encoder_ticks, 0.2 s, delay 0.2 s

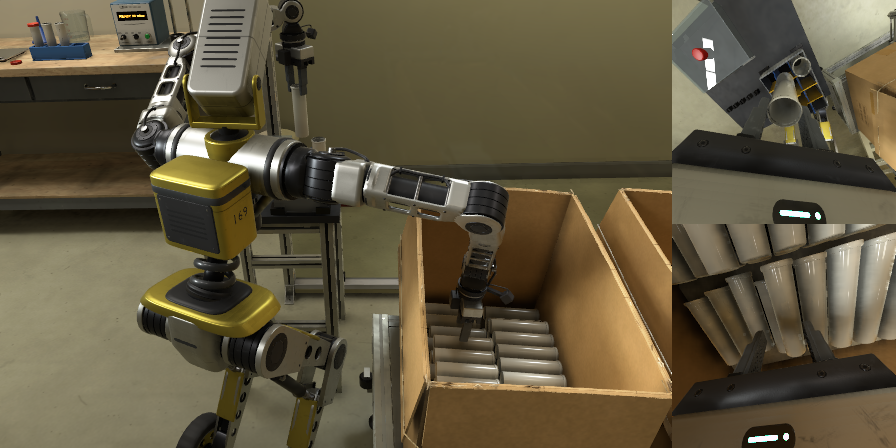R joints 69 81 -125 93 90 -31 77, 271 -463 530, 4 10 -99, -92 -39 -7, 52. L joints 118 21 -92 70 112 -106 32, 486 106 1025, 1 0 -100, -34 -94 0, 41. Torso joints 256. Base. Camera -796 -694 1483, 75 41 -51, 46 -89 -4
2829,2970,627,3102,3069,1695,2922,52,3396,2288,1002,2847,3327,840,2409,41,256,0,0,2048

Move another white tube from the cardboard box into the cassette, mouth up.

2773,2901,625,3026,3125,1752,2892,52,3361,2413,1003,3012,3308,965,2442,28,256,0,0,2048
